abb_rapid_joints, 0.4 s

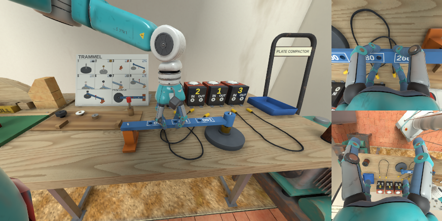R joints 96 66 -53 96 111 -115 -31, 422 -268 415, 0 0 -100, 0 100 0, 126, tips 0 -73 123, 72 0 123, 0 72 123, -72 0 123. L joints 78 59 -89 116 -98 69 -111, 399 216 78, 2 -2 -100, -100 8 -3, 42, tips 0 27 122, 27 0 122, 0 -28 122, -28 0 122. Torso joints 507. Base. Head 36 28. Camera 150 54 279, 71 52 -47, 59 -81 0
T_ROB_R: MoveAbsJ [95.7,65.7,-53.3,96.1,111.2,-115.5,-31.3], vmax, fine, tool0;
T_ROB_R: g_MoveTo 126.1;
T_ROB_R: Set_thumb [0.0,-72.6,123.2];
T_ROB_R: Set_index [72.4,0.0,123.3];
T_ROB_R: Set_middle [0.0,72.4,123.3];
T_ROB_R: Set_ring [-72.4,0.0,123.3];
T_ROB_L: MoveAbsJ [77.9,59.0,-89.5,115.8,-98.2,68.9,-110.7], vmax, fine, tool0;
T_ROB_L: g_MoveTo 41.7;
T_ROB_L: Set_thumb [0.0,26.9,121.8];
T_ROB_L: Set_index [27.0,0.0,122.3];
T_ROB_L: Set_middle [0.0,-28.2,122.0];
T_ROB_L: Set_ring [-27.8,0.0,122.4];
Set_torso [506.8];
Set_base [0.0,0.0,0.0];
Set_head [35.9,28.0];

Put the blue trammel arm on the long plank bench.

T_ROB_L: MoveAbsJ [77.2,58.7,-89.7,115.4,-99.0,68.3,-110.6], vmax, fine, tool0;
T_ROB_L: g_MoveTo 27.1;
T_ROB_L: Set_thumb [0.0,2.8,109.7];
T_ROB_L: Set_index [-8.9,-2.0,100.3];
T_ROB_L: Set_middle [2.0,6.8,102.0];
T_ROB_L: Set_ring [9.2,-2.0,99.4];
